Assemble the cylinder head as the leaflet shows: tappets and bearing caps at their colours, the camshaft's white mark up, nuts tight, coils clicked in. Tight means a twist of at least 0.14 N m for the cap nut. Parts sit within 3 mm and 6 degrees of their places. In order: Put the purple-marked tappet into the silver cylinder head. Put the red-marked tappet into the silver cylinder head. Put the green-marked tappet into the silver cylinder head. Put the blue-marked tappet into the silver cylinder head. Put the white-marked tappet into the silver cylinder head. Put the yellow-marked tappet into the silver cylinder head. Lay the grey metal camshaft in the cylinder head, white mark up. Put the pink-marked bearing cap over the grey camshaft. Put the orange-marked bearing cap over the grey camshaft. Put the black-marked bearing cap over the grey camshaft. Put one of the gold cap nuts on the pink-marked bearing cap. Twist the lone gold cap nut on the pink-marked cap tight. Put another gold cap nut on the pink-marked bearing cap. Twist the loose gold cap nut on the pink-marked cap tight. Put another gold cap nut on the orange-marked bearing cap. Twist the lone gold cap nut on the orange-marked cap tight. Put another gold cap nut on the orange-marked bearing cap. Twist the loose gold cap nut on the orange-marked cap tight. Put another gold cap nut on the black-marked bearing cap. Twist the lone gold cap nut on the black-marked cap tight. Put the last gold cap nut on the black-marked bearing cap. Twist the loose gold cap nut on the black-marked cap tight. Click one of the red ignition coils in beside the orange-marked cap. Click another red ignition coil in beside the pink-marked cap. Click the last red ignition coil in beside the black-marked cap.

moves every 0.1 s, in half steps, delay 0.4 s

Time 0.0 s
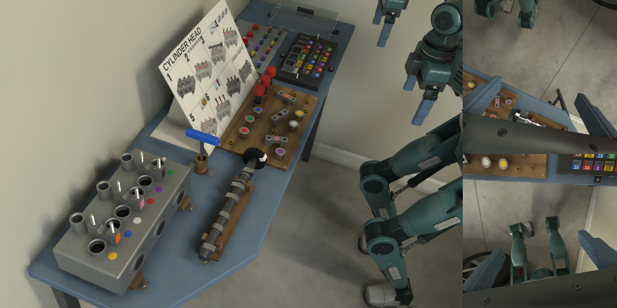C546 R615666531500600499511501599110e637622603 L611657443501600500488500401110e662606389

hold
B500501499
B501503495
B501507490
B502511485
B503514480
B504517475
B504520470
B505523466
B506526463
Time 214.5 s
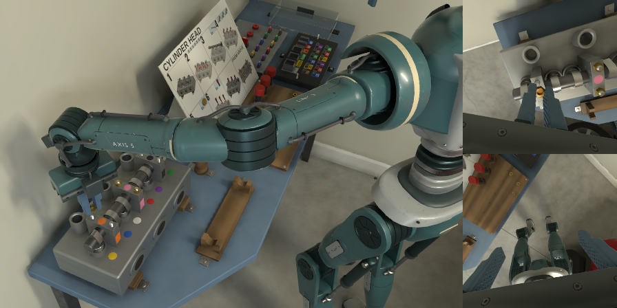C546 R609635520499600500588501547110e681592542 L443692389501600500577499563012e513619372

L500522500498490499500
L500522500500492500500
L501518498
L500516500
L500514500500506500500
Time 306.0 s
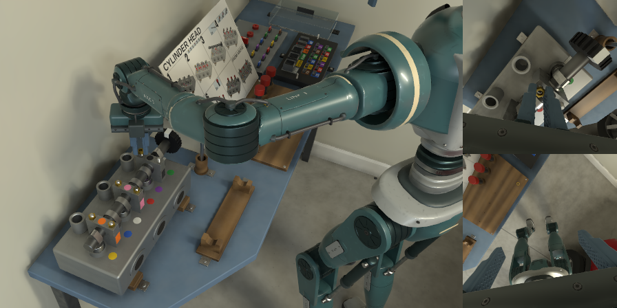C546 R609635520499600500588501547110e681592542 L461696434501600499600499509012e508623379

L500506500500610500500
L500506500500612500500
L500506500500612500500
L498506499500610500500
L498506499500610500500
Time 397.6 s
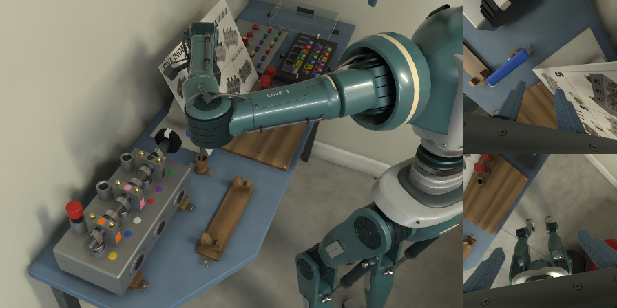C546 R609635520499600500588501547110e681592542 L496697478501600499471501596043e499638402

L565514588
L565514588
L563514587
L565514588
L565514588
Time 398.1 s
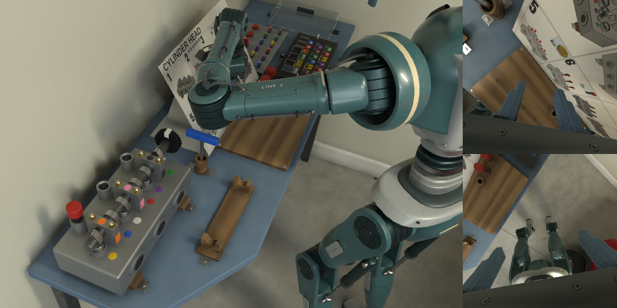C546 R609635520500600500588501547110e681592542 L513701502500600499471501596043e500649426

L565512588
L563514587
L559514580
L549518566
L530522542
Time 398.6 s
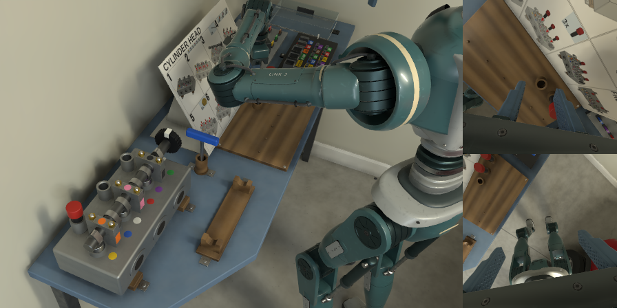C546 R609635520500600500588501547110e681592542 L530705526500600499471501596043e510655452

L512524519
L502518505
hold
hold
hold
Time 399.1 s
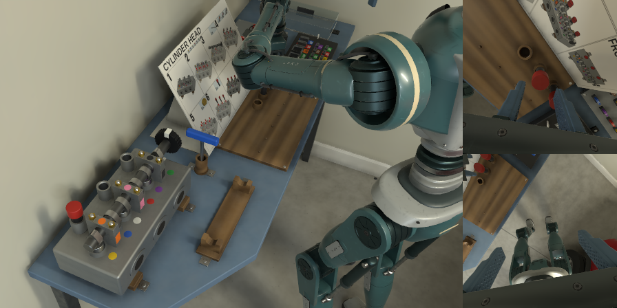C546 R609635520499600500588501547110e681592542 L542710542500600499471501596043e523656470

L501510498
L501522498
L501526498
L500526500e502502501
L500526500
L500524500
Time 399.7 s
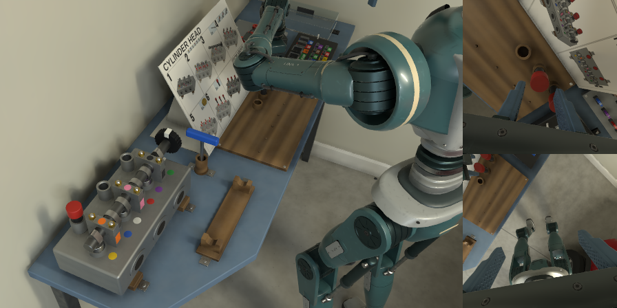C546 R609635520499600500588501547110e681592542 L543713542500600499471501596043e524657470

L500524500
L500520500
L500512500
hold
hold
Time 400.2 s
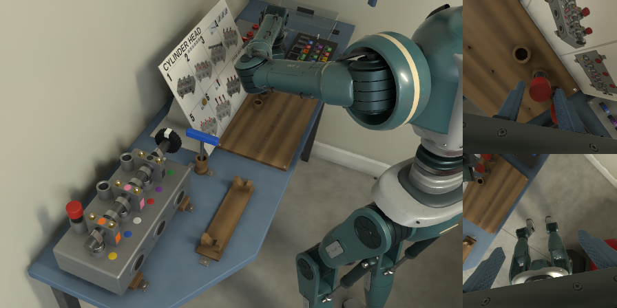C546 R609635520499600500588501547110e681592543 L543719542500600499471501596043e525659470

L500500500500500500460
L500500500500500500460
L500500500500500500460
hold
hold
hold
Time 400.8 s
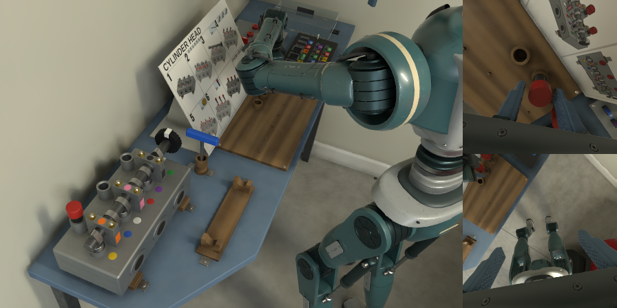C546 R609635520499600499588501547110e681592543 L543722542500600499471501596041e526660470

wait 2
L500482500
L500460500
L496434499
L489422490
L469422468
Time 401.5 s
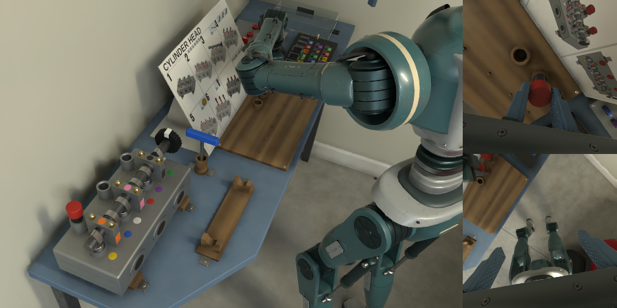C546 R609635520499600499588501547110e681592543 L543721542500600499471501596030e526660470

L449432446
L435450431
L429462425
L427470422
L425470422
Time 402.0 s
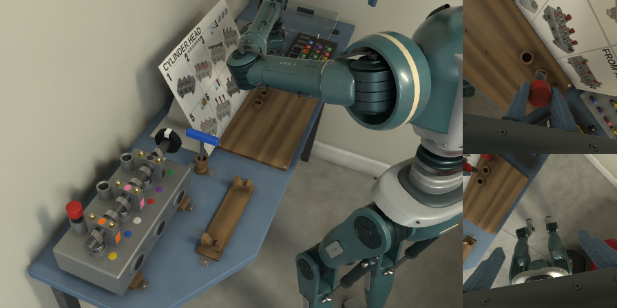C546 R609635520499600499588501547110e681592543 L538704538500600499471500596030e520654467

L425468423
L427468424e464470420
L427468424
L425468423
L425468422
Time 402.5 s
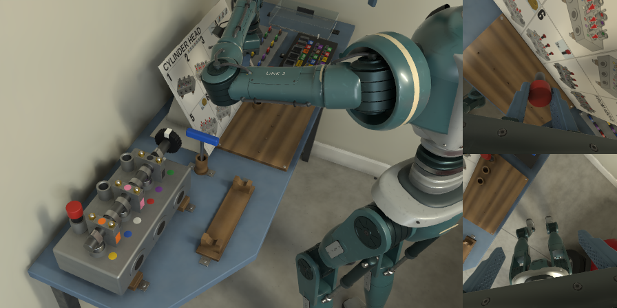C546 R609635520499600499588501547110e681592543 L519694518500600499471501596030e506650447

L425468422
L427470424
L427470422
L428472420
L429478418
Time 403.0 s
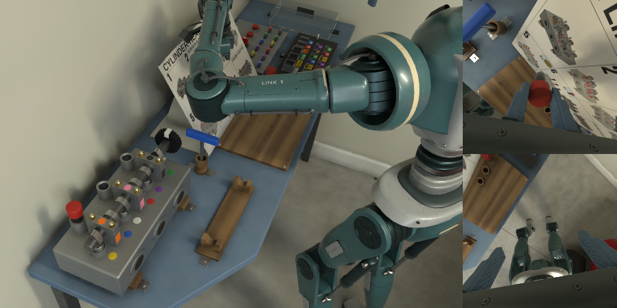C546 R609635520499600499588501547110e681592542 L499685497500600499471501596030e499643425

L429482417
L432486415
L432492413
L434496410
L438502409
